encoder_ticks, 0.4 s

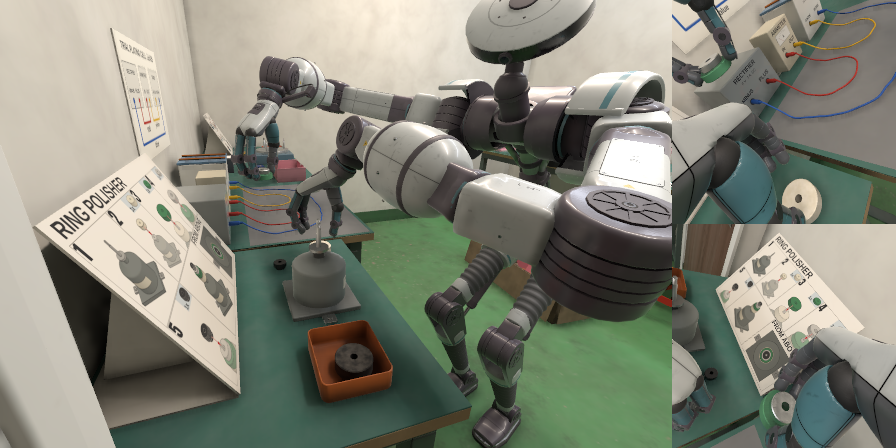R joints 151 72 -103 117 -92 61 -158, 700 -300 202, -1 0 -100, 90 44 -1, 43, tips 22 24 153, 34 88 155, 9 88 154. L joints 114 23 -80 118 60 -71 41, 603 -179 69, -1 0 -100, -58 82 0, 59, tips 22 -18 153, 30 -97 155, 6 -97 155. Torso joints 281. Camera 956 474 373, -49 -79 -37, -85 53 1
3761,2862,872,3377,1006,2741,247,43,22,24,153,34,88,155,9,88,154,3348,2310,1139,3389,2727,1241,2512,59,22,-18,153,30,-97,155,6,-97,155,281

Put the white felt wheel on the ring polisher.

3761,2862,872,3377,1007,2740,246,28,23,39,150,33,79,153,9,82,152,3344,2308,1137,3391,2719,1243,2515,59,22,-18,153,30,-98,155,6,-97,154,281
